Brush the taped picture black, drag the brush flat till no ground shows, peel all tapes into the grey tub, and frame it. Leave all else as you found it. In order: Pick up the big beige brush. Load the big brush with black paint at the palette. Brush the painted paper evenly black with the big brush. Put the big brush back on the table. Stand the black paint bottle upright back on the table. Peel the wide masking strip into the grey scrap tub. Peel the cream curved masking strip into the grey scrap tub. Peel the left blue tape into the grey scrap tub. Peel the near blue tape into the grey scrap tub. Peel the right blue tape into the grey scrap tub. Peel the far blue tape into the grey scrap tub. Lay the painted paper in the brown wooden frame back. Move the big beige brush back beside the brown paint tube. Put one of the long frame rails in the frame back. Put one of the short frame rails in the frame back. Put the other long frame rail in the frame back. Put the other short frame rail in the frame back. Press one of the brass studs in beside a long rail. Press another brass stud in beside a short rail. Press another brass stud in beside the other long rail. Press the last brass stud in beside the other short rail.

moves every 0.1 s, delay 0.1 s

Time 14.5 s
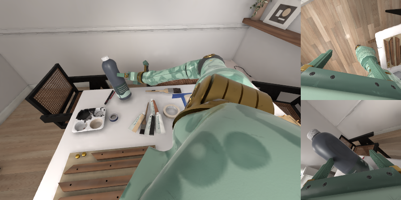C545 R458608416420532551560556558110e556555355 L379542176500600501548499588110e438479134 E438545

R485496481481489498500e496506500
R489492484489486496500
R492487490499483494500
R498488498509482491500e492508500
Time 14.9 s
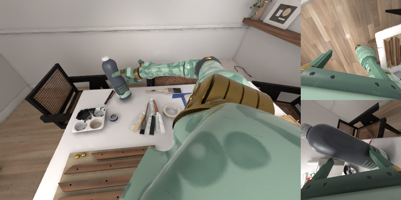C545 R452607408415548523553570549110e554558355 L379542176500600501548499588110e438479134 E438545

R506490507517482488500e493511498
R516495517522483485500e493511498
R525500524526483482500e493511498
R533505528526484480500e493512497
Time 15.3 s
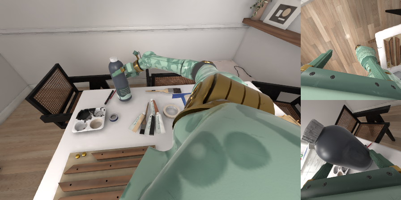C545 R455604411420558515548547574110e551562355 L379542176500600501548499588110e438479134 E438545

R540510531524487478500e494511497
R546513530521489477500e495510497
R550515526517490477500e495510497
R551517522513491477500e495509497
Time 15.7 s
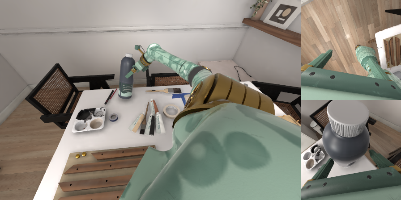C545 R472607424437575522537503593110e549567353 L379542176500600501548499588110e438479134 E438545

R552517517509492477500e495509497
R552517512506492478500e495509497
R550517507503493480500e496507497
R547516503501494481500e497506498
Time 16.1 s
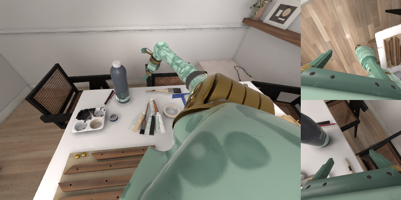C546 R495614432461588527520480596110e547571352 L379542176500600501548499588110e438479134 E438545

R543515499499494483500e497506498
R539514497497495485500e497505497
R535512495497496487500e497505498
R531511494497496488500e497505498
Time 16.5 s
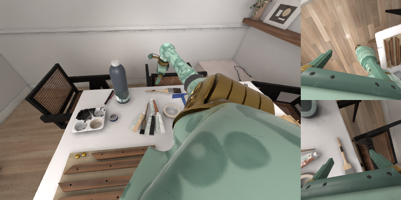C546 R514621432482596522506478597110e546573351 L379542176500600501548499588110e438479134 E438545

R526509494496496490500e498503499
R520506494496497492500e498502499
R516505495497498494500e499502499
R511503496498498496500e499501499
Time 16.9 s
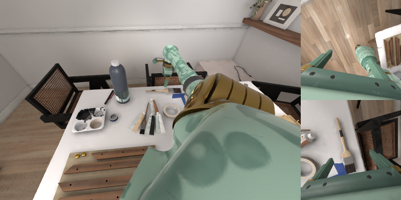C546 R526625429496599516497484599110e545575350 L379542176500600501548499588110e438479134 E438545

R506502497
R502500499
hold
hold
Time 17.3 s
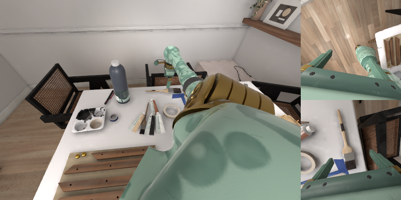C545 R529626428499599514495486599110e545576350 L379542176500600501548499588110e438479134 E438545

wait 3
R500499500
hold
hold
R510520498500501500471
R518540496500503499460
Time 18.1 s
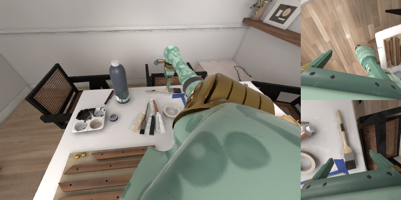C545 R530626428499599514495486599110e545576350 L379542176500600501548499588110e438479134 E438545

R517541496
R511533497500501500500
R505526498
R501519500
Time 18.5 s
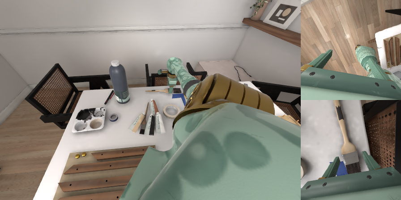C546 R536643426500599513498487599070e545578348 L379542176500600501548499588110e438479134 E438545

R501510500
hold
hold
hold
R500503500497500500500
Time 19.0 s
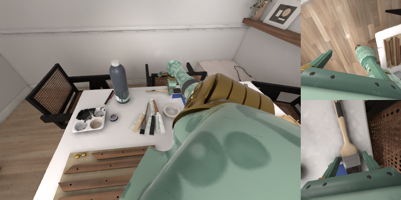C545 R536647426500599513498487599070e543578349 L379542176500600501548499588110e438479134 E438545

R498504501493500500500
R498503499492500500500e468462525
R500501498e481474516
hold
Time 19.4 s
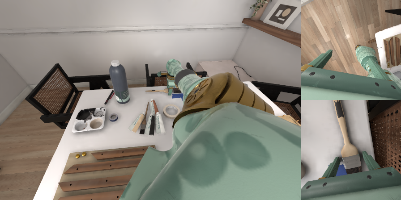C545 R536647426500600505498495600070e534568356 L379542176500600501548499588110e438479134 E438545

hold
R500499501500500500460
R499499501500500500460
R500499500500500500460
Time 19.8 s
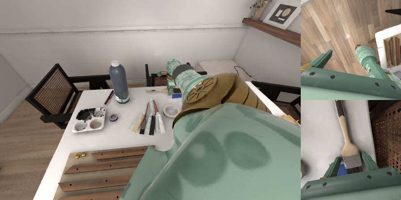C545 R536648426500600504498496600051e533565357 L379542176500600501548499588110e438479134 E438545

R501499500500501500490
R501498500500501500490e504505498
R500490499499500500490e519518489
R501480496e529525484
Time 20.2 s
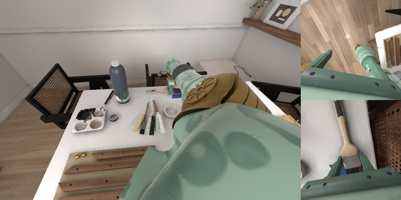C546 R536647426500600504499496600050e533566356 L379542176500600501548499588110e438479134 E438545

R501474492e528520484
R502471491
R493474490499504503500
R480479490498511507500
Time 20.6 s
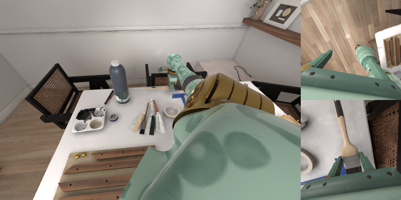C545 R536636423500600504499496600050e546576349 L379542176500600501548499588110e438479134 E438545

R472482489498515509500
R470482488499516509500
R469483486500517508500
R467484485500517507500
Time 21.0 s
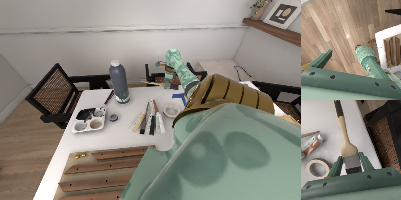C546 R526629419490599504519498598050e547580346 L379542176500600501548499588110e438479134 E438545

R466486484500517507500
R465486482501518506500
R464487481502518505500e490517487
R463488480502517504500
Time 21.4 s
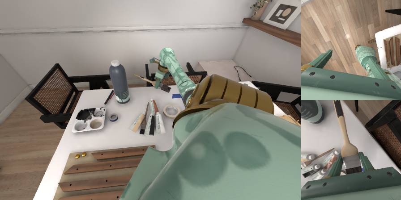C546 R509622411482598511547499588050e544589339 L379542176500600501548499588110e438479134 E438545

R461489479503517504500
R460490477504518503500
R459491476505518502500e481514488
R458492475505517502500e475514487
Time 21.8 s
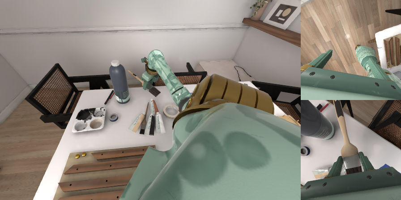C546 R493618403482596521567497574050e540593336 L379542176500600501548499588110e438479134 E438545

R457493475506516502500e472512488
R457494475507515500500e469510488
R457495475507514500500
R456496475508513500500
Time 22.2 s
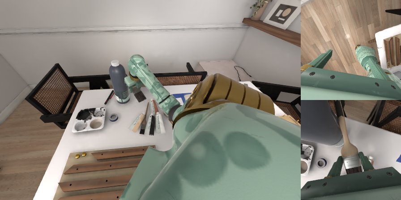C546 R474615392487593535584491554050e528599330 L379542176500600501548499588110e438479134 E438545

R455497476509511500500
R454498477509509500500
R454498478510508500500
R454499479510507500500
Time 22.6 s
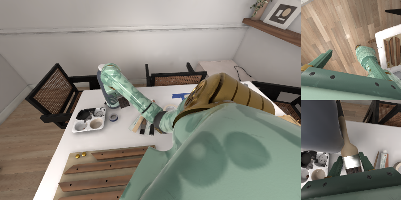C545 R455613381495587549592485535050e512601324 L379542176500600501548499588110e438479134 E438545

R452500481511504501500
R451501483512502503500e475490498
R450502486512500504500e477487502
R449502490513497506500e478486504
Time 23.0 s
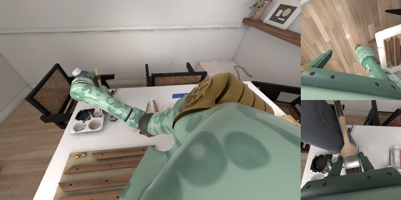C545 R430613372499575566595481524050e495596320 L379542176500600501548499588110e438479134 E438545

R450502495513494508500e482486507
R453503500512491509500
R459503505510488510500
R464502508508487511500
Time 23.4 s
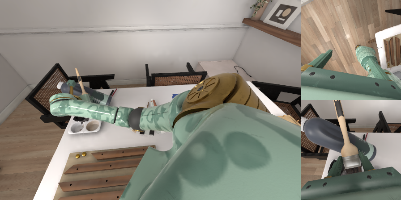C545 R411614370486562577595485528050e489591322 L379542176500600501548499588110e438479134 E438545

R469502510506486511500
R473501512505486511500
R483501510503490508500
R495500504501495504500
